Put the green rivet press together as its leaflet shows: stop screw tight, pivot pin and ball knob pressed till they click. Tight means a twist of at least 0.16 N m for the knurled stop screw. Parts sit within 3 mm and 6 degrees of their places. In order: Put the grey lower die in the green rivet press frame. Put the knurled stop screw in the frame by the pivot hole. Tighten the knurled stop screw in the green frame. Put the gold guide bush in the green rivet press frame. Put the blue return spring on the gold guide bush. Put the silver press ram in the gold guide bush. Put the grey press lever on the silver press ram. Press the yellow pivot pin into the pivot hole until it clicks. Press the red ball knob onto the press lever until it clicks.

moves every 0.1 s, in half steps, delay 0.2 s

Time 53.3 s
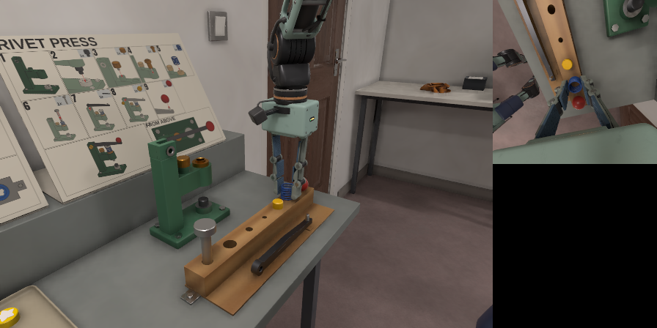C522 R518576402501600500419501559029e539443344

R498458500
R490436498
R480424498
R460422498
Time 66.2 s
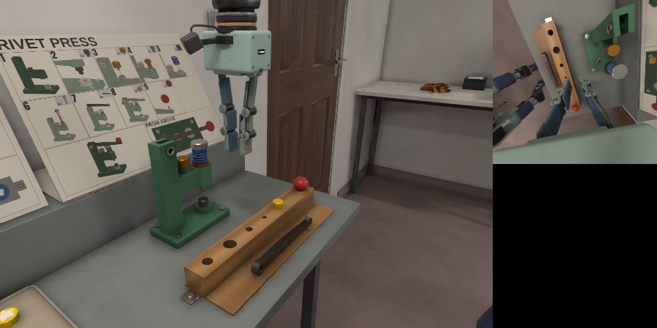C522 R497548381500600500420500560020e547434324

R556570454e506496491
R548576462e494506501
R535582474498498500500e478522506
R524582482e469532510
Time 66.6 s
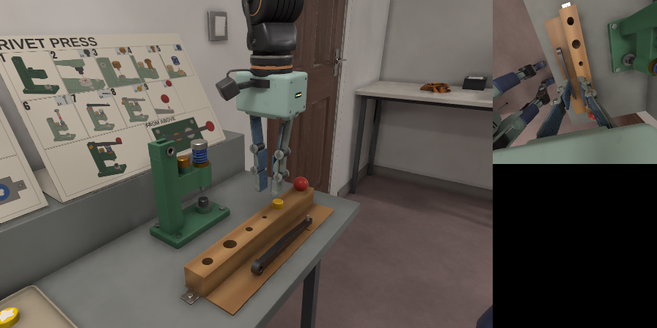C522 R509564372500600500420500560020e548433321

R512564490e473530511
R505542497e482522511
R502522498e491512506
Re497502504
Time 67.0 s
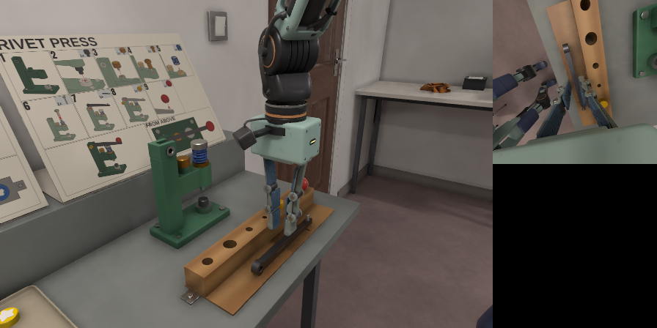C522 R513578369500600499419501559020e542440323

hold
hold
hold
R498516500500500498500
R498530500
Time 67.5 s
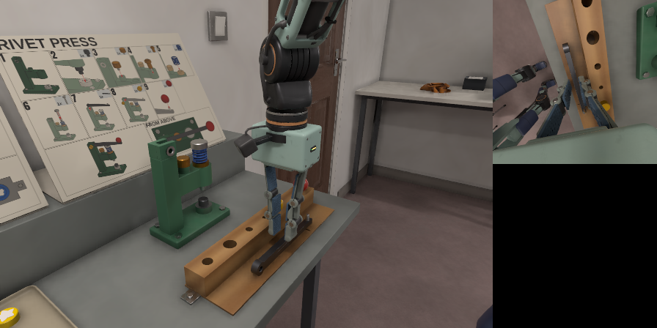C522 R513579369500600499419500559020e542440324

R498534500
R498528500
R500518500
hold
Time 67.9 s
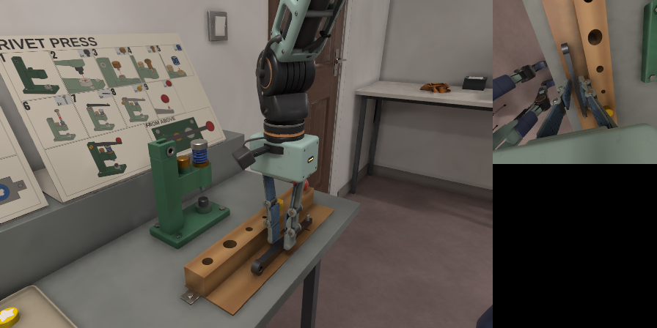C522 R513585369501600500419501559020e538445325

hold
R502500500500500500480
hold
R500500500
hold
